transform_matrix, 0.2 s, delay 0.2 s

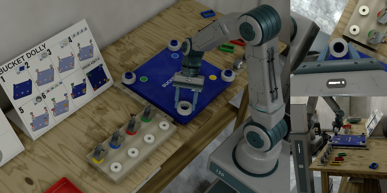R 104 -302 88, 45 28 -85, 52 -86 -1, 54. Base. Camera 955 283 1200, -51 -47 -72, -69 73 1
matrix: 0.727 0.518 0.451 0.104 0.435 -0.856 0.281 -0.302 0.532 -0.008 -0.847 0.088; gripper: 0.054
base: 0.000 0.000 0.000

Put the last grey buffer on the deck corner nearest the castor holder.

matrix: 0.727 0.518 0.452 0.104 0.435 -0.856 0.281 -0.302 0.532 -0.008 -0.847 0.077; gripper: 0.043
